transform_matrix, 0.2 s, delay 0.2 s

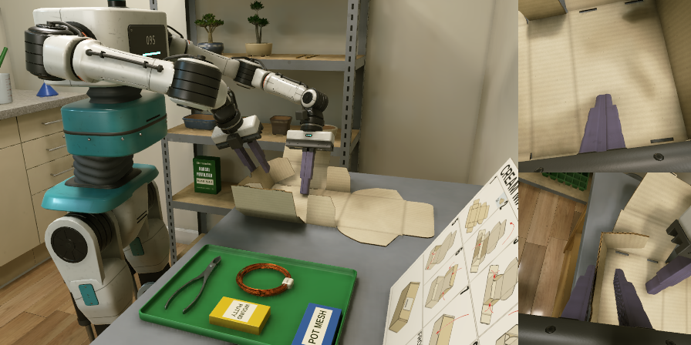R 390 125 69, 35 42 -84, 94 -14 32, 28. L 521 109 19, -4 -44 -90, -99 15 -3, 0. Base. Camera 626 -1027 454, -19 93 -32, 98 20 -1
right matrix: -0.023 0.937 0.347 0.390 0.895 -0.136 0.425 0.125 0.445 0.320 -0.836 0.069; gripper: 0.028
left matrix: -0.147 -0.988 -0.040 0.521 -0.886 0.149 -0.439 0.109 0.440 -0.029 -0.898 0.019; gripper: 0.000
base: 0.000 0.000 0.000

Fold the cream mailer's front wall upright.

right matrix: 0.059 0.977 0.204 0.414 0.884 -0.146 0.445 0.128 0.465 0.154 -0.872 0.062; gripper: 0.018
left matrix: -0.139 -0.989 -0.058 0.516 -0.893 0.151 -0.424 0.113 0.428 -0.007 -0.904 0.008
